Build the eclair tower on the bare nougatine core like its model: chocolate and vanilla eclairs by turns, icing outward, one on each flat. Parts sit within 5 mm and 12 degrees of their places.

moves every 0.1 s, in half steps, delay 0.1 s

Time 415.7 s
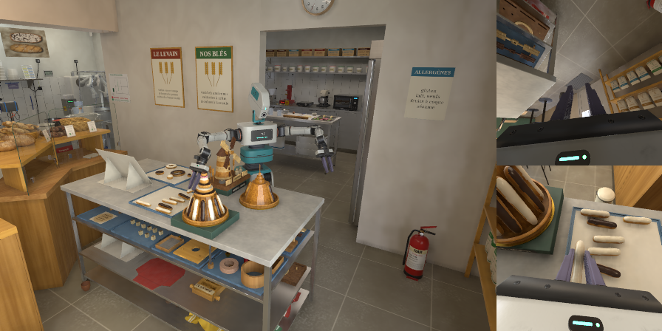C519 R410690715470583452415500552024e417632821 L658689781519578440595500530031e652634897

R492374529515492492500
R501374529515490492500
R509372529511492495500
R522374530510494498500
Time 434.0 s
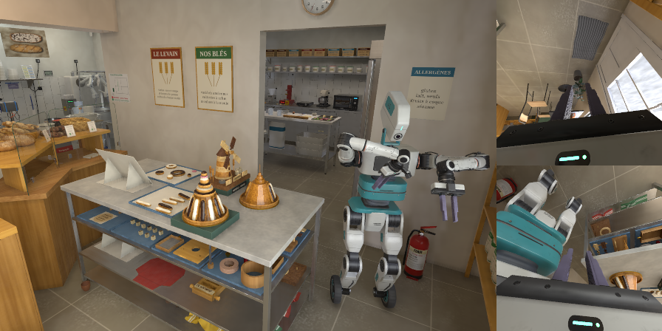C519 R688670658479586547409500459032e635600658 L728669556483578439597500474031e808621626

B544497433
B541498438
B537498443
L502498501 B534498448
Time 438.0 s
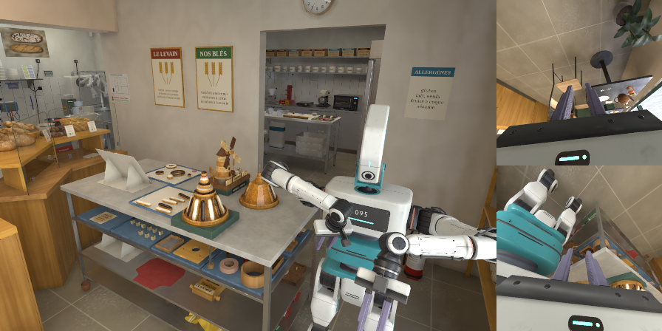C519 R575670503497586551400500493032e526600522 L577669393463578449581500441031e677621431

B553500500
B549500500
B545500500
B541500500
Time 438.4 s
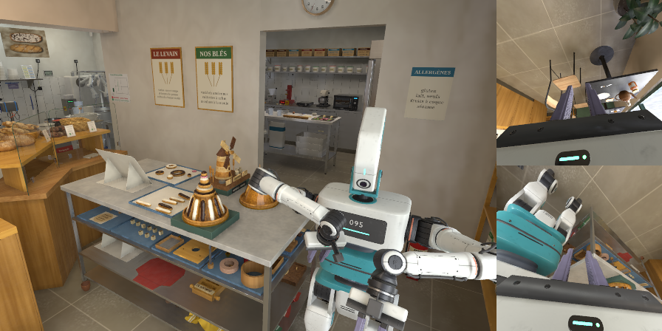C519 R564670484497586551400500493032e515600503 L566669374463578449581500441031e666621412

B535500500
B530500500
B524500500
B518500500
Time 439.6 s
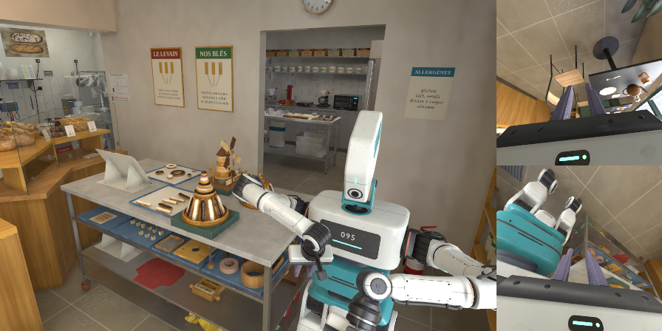C519 R549670467500586551400500501032e501600490 L542669358459578452576500435031e645621388

B537498449
B541498442
R498500500 B546497435
L498500500 B549497430
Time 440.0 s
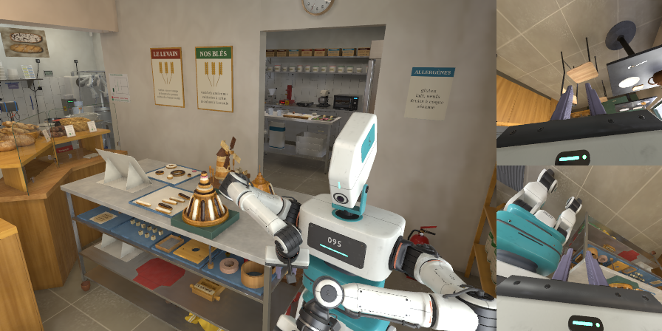C519 R531670465509586551402500518032e489600495 L506669358451578460564500423031e612621370

B552496426
B555496423
B557496420
L498500500 B557496419
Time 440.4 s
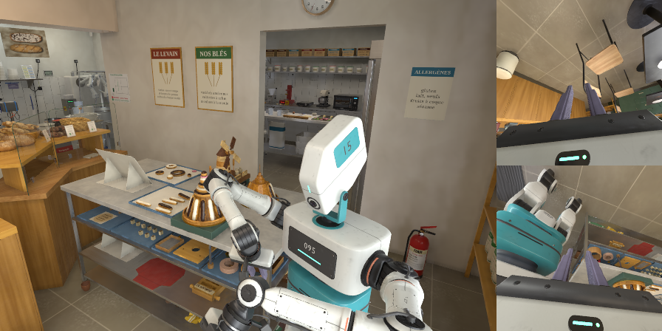C519 R508670466521586547409500540032e474600506 L458669368443578472544500410031e564621355

B556496419
B556496421
R500500502 B554496423
B552496426
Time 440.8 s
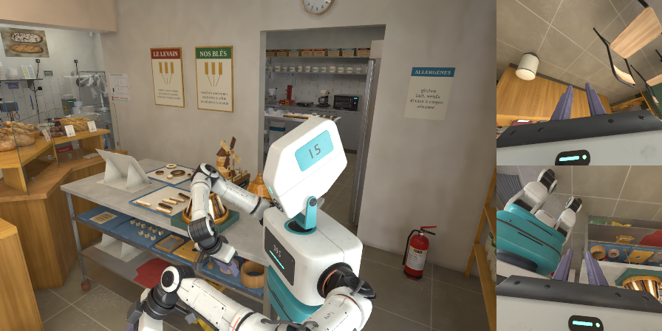C519 R485670473532586541421500561032e461600520 L413669390439578487521500402031e513621352

B549496430
B545497436
B541498443
B536499450
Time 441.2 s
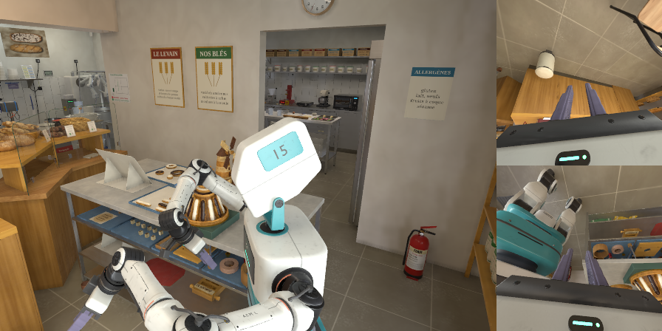C519 R468670483539586534435500576032e454600534 L381669416437578499502500400031e471621359

L501498498 B530499457
B524499465
L504498499 B517499475
R501500498 B511500484
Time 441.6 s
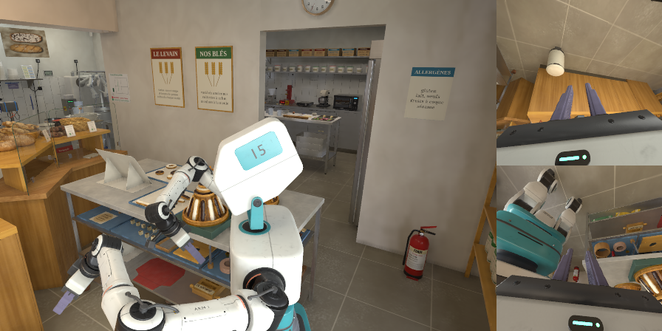C519 R459670490543586529443500582032e451600542 L365669433437578506491500400031e449621366

L503498495
hold
hold
hold
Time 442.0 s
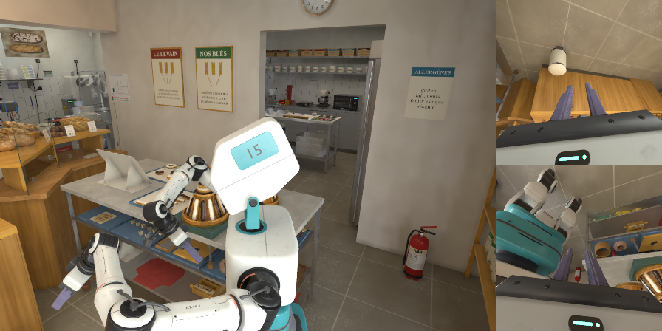C519 R459670490543586529444500583032e450600542 L365669434437578507490500401031e447621366

hold
hold
hold
hold
B504500494
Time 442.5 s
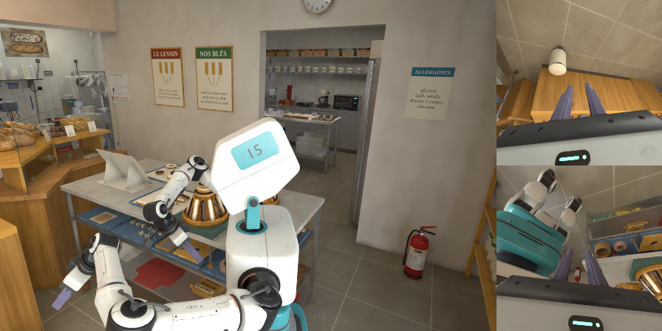C519 R459670490543586529444500583032e450600542 L364669434437578507490500401031e447621366

B511500483
B520499470
L497502503 B528499458
L497502505 B535499448
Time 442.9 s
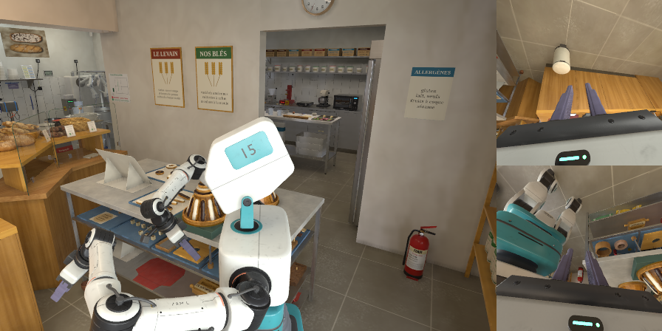C519 R453670496545586525451500587032e450600548 L355669447438578512481500402031e432621373

B541498439
R500500502 B545497432
L499502502 B548497427
B550496425
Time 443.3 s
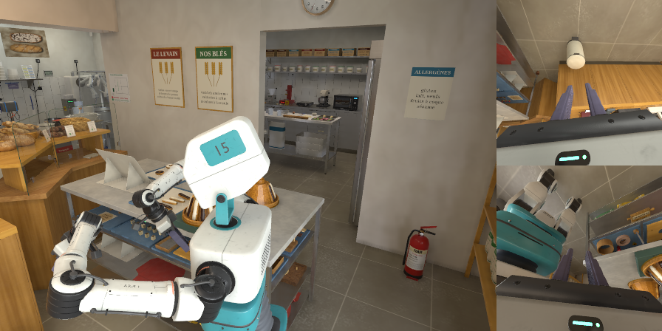C519 R442670512549586516470500595032e449600564 L336669484442578524462500407031e396621396

L500500502 B550496425
B548497427
B545497431
B540497438
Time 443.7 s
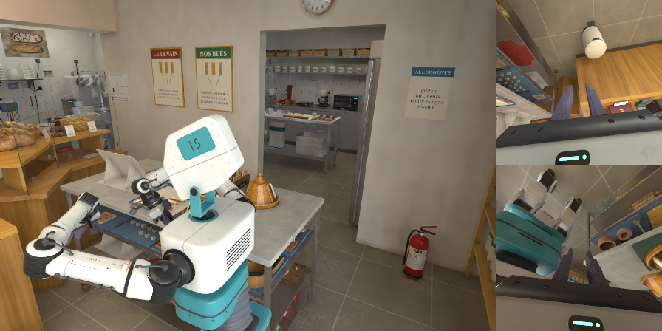C519 R434670531551586504492500600032e453600581 L324669528449578536443500418031e363621429

B535498447
L501498498 B528499458
R500500498 B520500469
L499498496 B512500482
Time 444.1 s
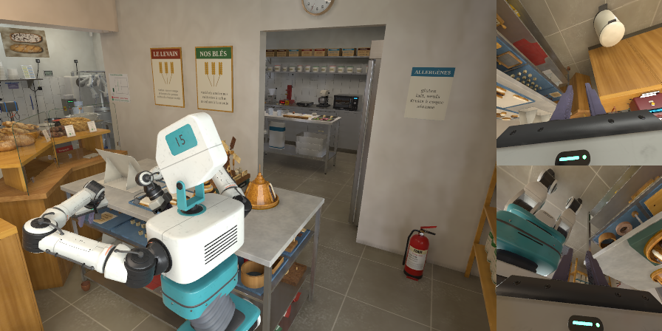C519 R431670544552586497505500600032e456600590 L322669556454578543432500427031e348621452

L501496496 B505500493
L499498496 B508500496
B518500493
B531499487
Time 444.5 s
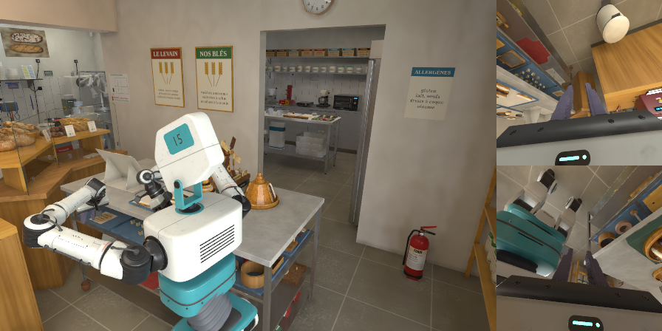C519 R430669547551586497507500600032e455600593 L321668560455577544430500428031e343621457

B542499482
B551499478
B557499475
B562499473
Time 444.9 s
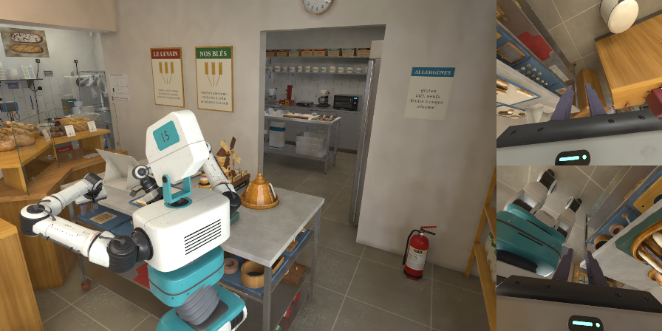C519 R417670563551586493514500599032e446600607 L309669583458577547426500433031e326621478

L500500502 B564499473
B565498472
B563498473
B559498475
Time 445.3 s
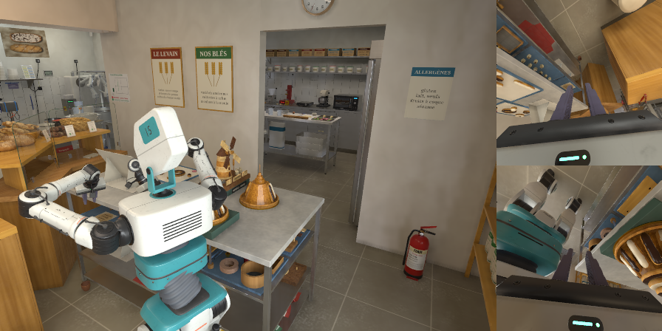C519 R403670585550586489522500598032e435600627 L297669615462578550421500439031e304621508

B552499477
B544499481
B534500485
L501498498 B523500490
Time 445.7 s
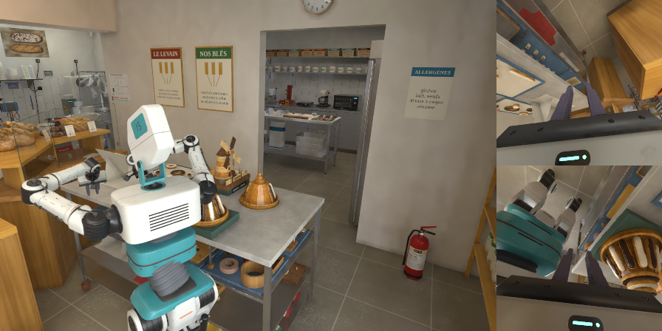C519 R393670602550586485528500596032e428600641 L290669638465578552417500444031e291621531

B511500495
L501498496
hold
hold
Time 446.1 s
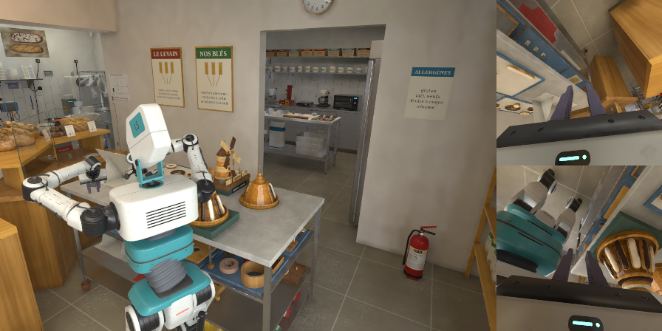C519 R393670604549586485529500596032e427600643 L289669640465578553417500445031e289621534

R498500500
hold
hold
R499502502500502502506
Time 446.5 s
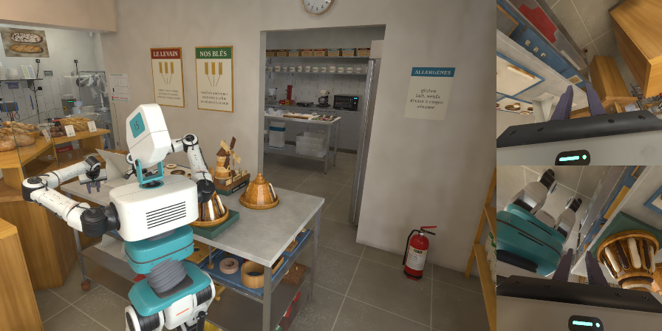C519 R392670604549586485529500596032e427600643 L289669640465578553417500445031e289621533

R488514517502510510500
R475530535507520519500
R464544556512530526500
R456552572516538533500
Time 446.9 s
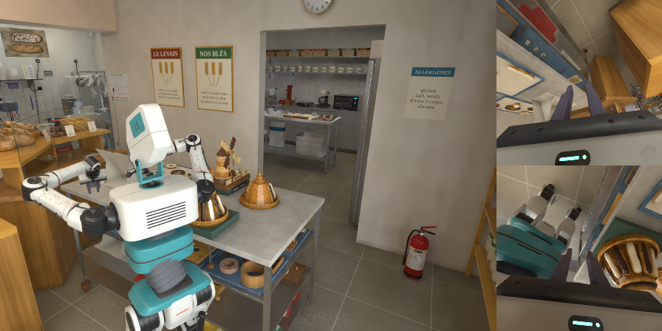C519 R387676611536592484542499591038e433602646 L289669641465578553417500445031e289621534

R452554590522540538500
R453554604526538541500e563508516
R458546617530534540500
R467534627534528537500
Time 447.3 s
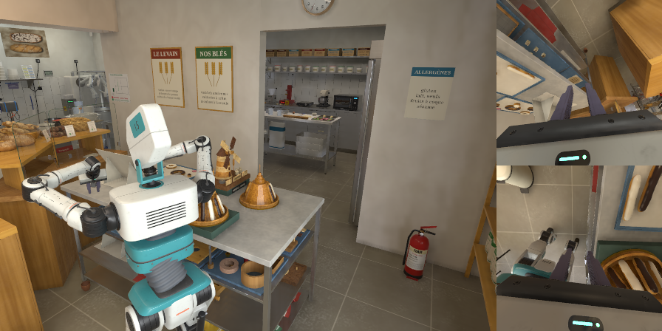C519 R378687633505600496566500575038e447604650 L289669640465578553417500445031e289621534

R479522635533516535500
R490510638533504533500
R499502640530494532500e580528507
R504500637530484532500e586548508
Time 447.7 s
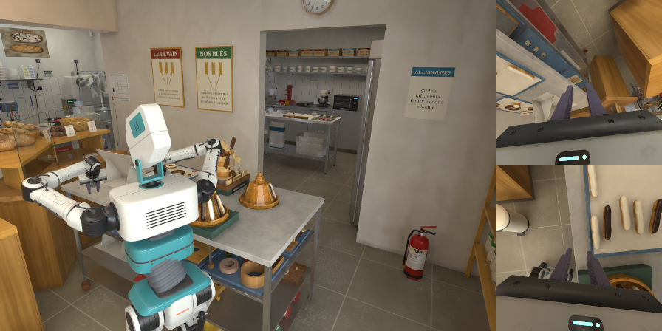C519 R375690663480596518570501571038e462610653 L289669641465578553417500445031e289621534

R506506634528478532500e591570509
R507516632528474532500
R502528627526472533500
R497540614523472534500
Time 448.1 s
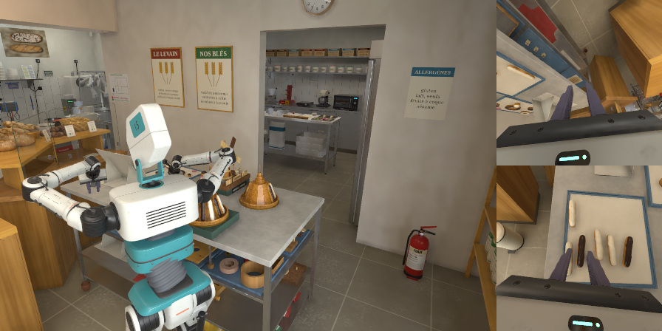C519 R376694691454583530555501583038e479624653 L289669641465578553417500445031e289621534

R490548595520478530500
R487550573514484523500
R483548547510488514500
R480542527506494507500
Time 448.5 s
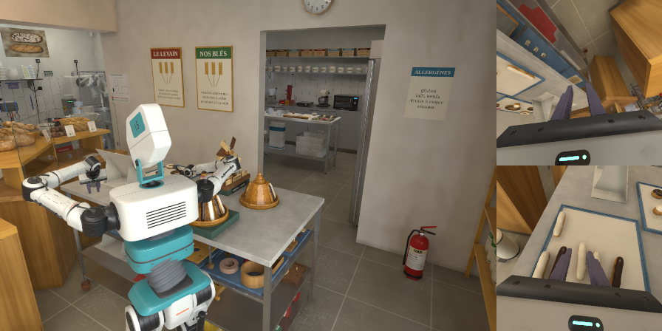C519 R374704707436571530543500590038e481634654 L289669641465578553417500445031e289621534

R486524512503498503500
hold
hold
R500500500
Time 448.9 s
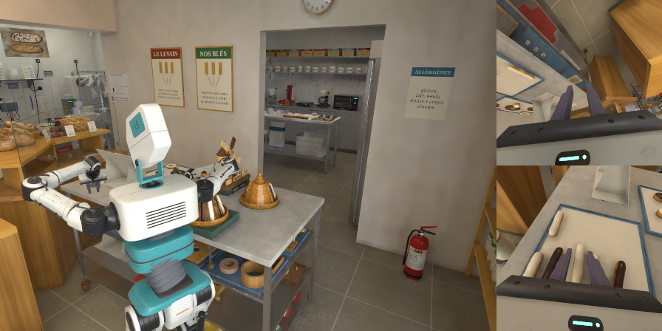C519 R372707709435569531542500591038e479636655 L289669641465578553417500445031e289621534

hold
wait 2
R494518508500502500500e483500506
R489534513500502500496e475502508
R488536511
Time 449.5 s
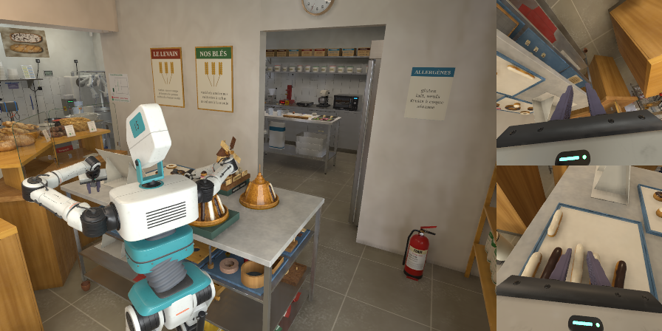C519 R371711710435569531543500590038e476636656 L289669640465578553417500445031e289621534

R493528506
R497518503500500500496
R498512500
R500506500500502500496
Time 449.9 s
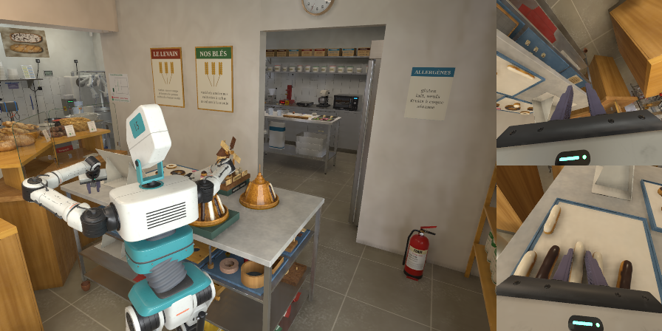C519 R369716711435570531543500590030e473638657 L289669640465578553417500445031e289621534

R500504500
R500502500500500500496
hold
hold
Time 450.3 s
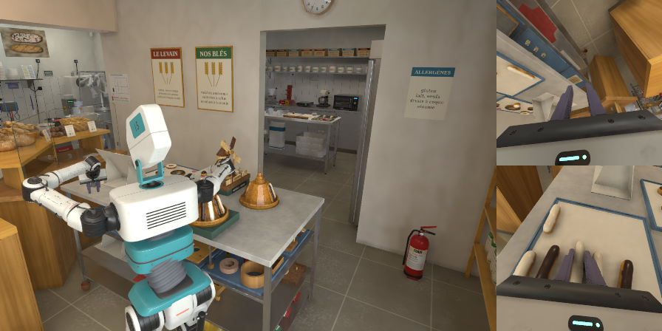C519 R370716711435569531544500590025e473638657 L289669640465578553417500445031e289621534

R500502500500500500496
R500500500
R500486500
R504468501498500500496
R515446501498498499500
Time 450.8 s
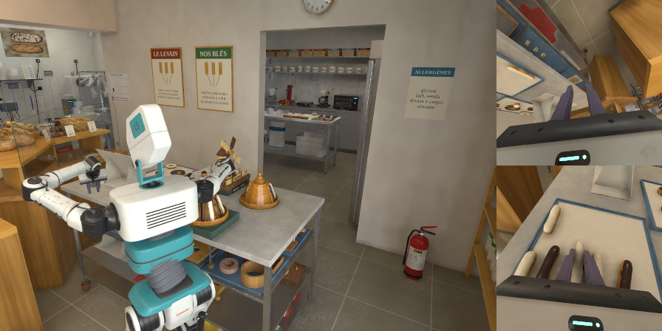C519 R370713711435570531544500590024e475637657 L289669641465578553417500445031e289621534

R532438503499498494500
R567448506495496487500
R600464507491492480500
R619478508490488476500
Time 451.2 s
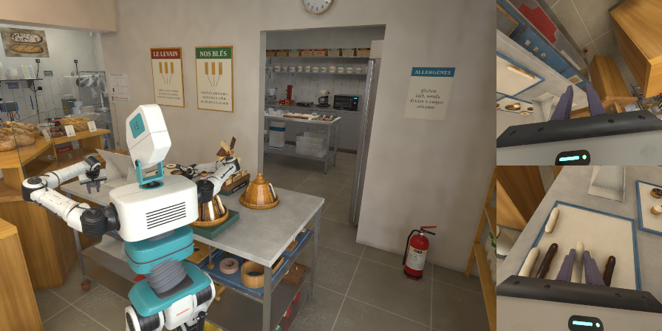C519 R384702712441576526541500591023e484635653 L289669640465578553417500445031e289621534

R626488509490488474500
R628496508489488472500e533496482
R628500510489486470500e520490487
R630502510490484467500
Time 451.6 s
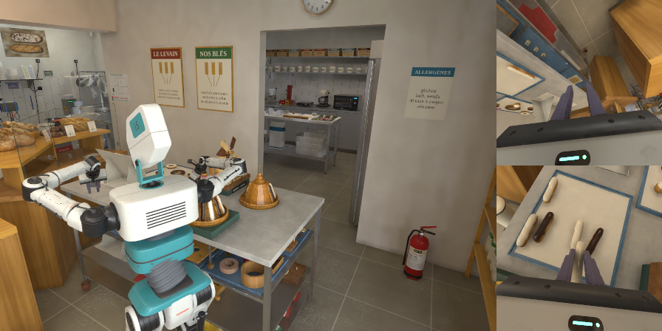C519 R411700714455588515531500595023e492634649 L289669641465578553417500445031e289621534

R632504509489482464500
R632502511490482459500
R630500512492480457500
R633496513494480456500
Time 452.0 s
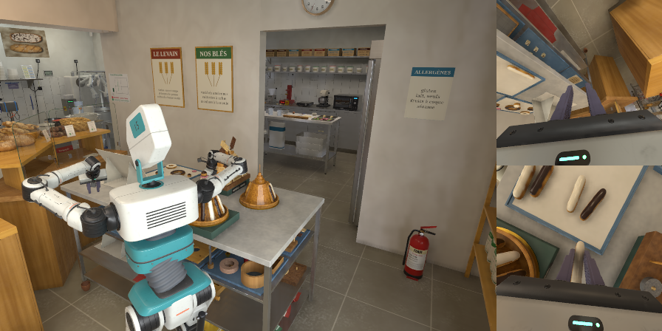C519 R439700716480598503518500598023e492633649 L289669641465578553417500445031e289621534

R635490515496480456500
R634484517496482456500e486482503
R632480518497482455500e488480503
R634482519500482457500e498494500
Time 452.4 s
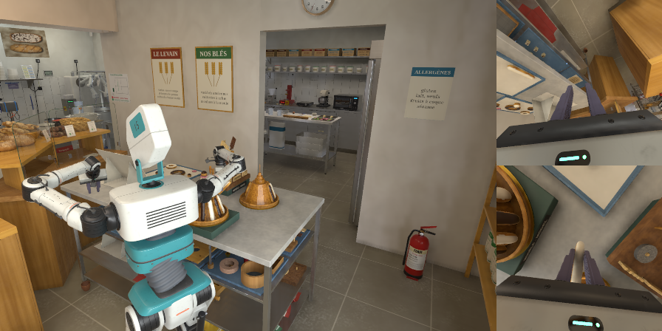C519 R468697718510599499504500600023e490630650 L289669641465578553417500445031e289621534

R632486520501484461500e506508499
R620498518502488465500
R601510517501490471500
R573522511502494481500
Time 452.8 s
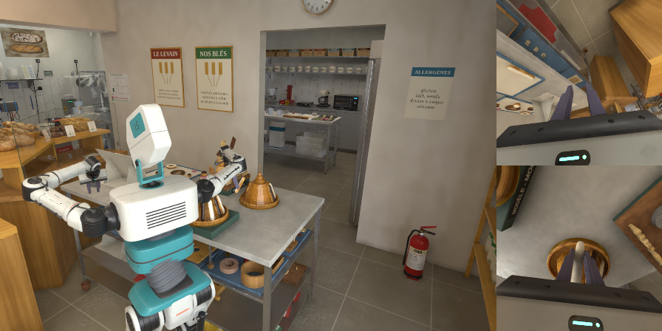C519 R493696722535594501494501600023e491632649 L289669640465578553417500445031e289621534

R545528506502496489500
R521520503
hold
hold
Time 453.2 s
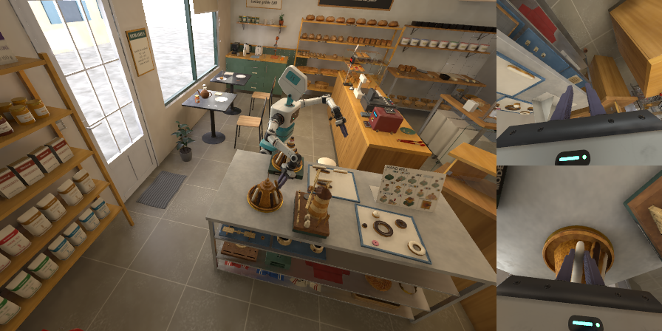C539 R565780527464592485540501408023e547713599 L737748672550578461561500579031e703700774

hold
R500500500
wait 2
R498516496504498502500
R497534494510496505500
R497538494
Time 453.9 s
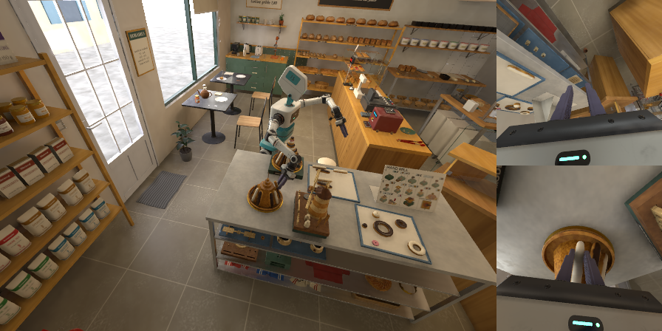C539 R564783526463592488541504409023e551714598 L737748673550578461561500579031e703700774

R496530498
R496520500
R496512500500500500510
R498506500500500500508
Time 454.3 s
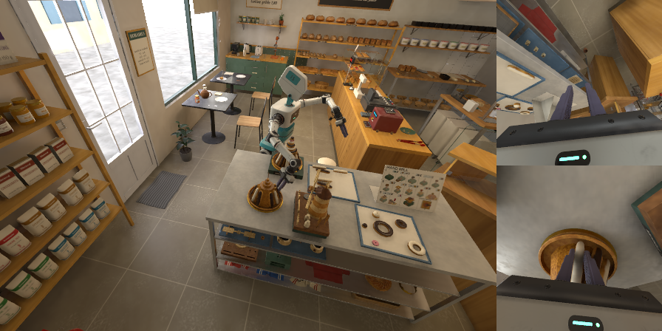C539 R564788526462592488541505409023e552715598 L737748673550578461561500579031e703700774

hold
hold
hold
hold
